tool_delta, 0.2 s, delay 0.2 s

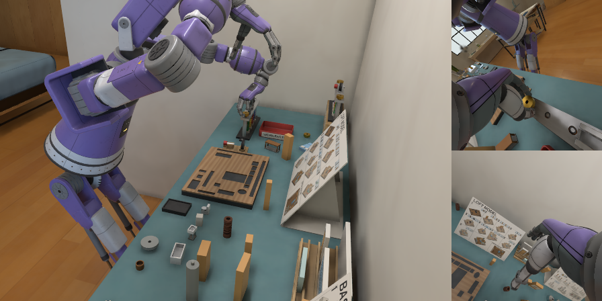R 90 248 998, 0 100 0, 96 0 -27, 96, tips 15 -12 123, 21 106 124, 4 106 125, -13 107 122. L 125 627 1539, 0 100 0, 77 0 64, 25, tips 15 -27 124, 24 -67 125, 7 -68 125, -10 -42 57. Base. Camera 1552, 3 47 88, 100 -6 0

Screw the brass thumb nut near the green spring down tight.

R500500500 L499501500500500490505t500502500i500498500m500497500r500500500
